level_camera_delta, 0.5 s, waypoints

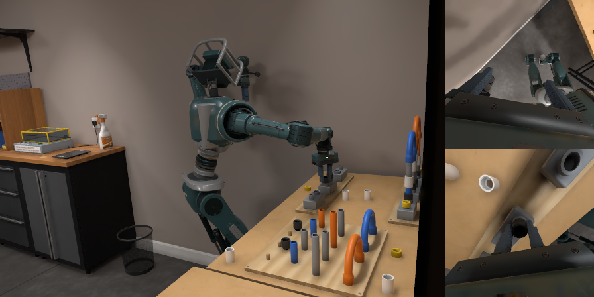R 427 520 1623, 0 100 0, -95 0 -30, 30. L 116 174 2141, 0 100 -1, 7 -1 -100, 110. Base. Camera 585, -2 21 98, 100 8 0

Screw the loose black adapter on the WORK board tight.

R500500500500503501516 B500500500
